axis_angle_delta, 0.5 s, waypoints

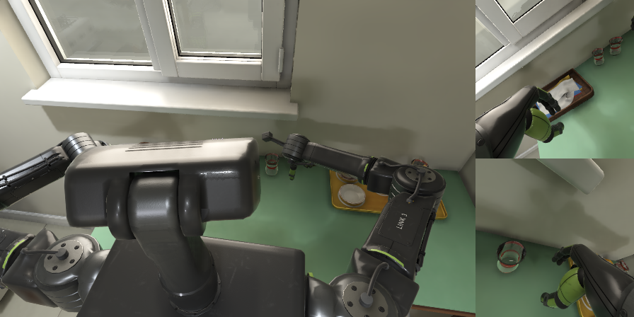R 580 -148 77, 2 5 -100, 90 -43 0, 67, tips 15 6 124, 24 87 125, 7 88 126, -10 40 65, -21 39 59. L 409 318 180, 1 -12 -99, -100 5 -2, 21, tips 15 -29 124, 23 -65 126, 7 -65 125, -10 -40 66, -21 -39 60. Base. Camera -108 -97 819, 68 16 -71, 17 -98 -5

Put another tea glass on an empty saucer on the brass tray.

right position: 3.6 9.2 -1.0; rotation: 0.47 -0.85 -0.23 0.1; gripper: 6.7; thumb: 0.0 0.0 0.0; index: 0.0 0.1 0.0; middle: 0.0 0.0 0.0; ring: 0.0 0.0 0.0; little: 0.0 0.0 0.0
left position: 0.0 0.0 0.0; rotation: 0.88 -0.44 -0.16 0.1; gripper: 2.1; thumb: 0.0 0.1 0.0; index: 0.0 -0.1 0.0; middle: 0.0 0.0 0.0; ring: 0.0 0.0 0.0; little: 0.0 0.0 0.0
base: 0.0 0.0 0.0
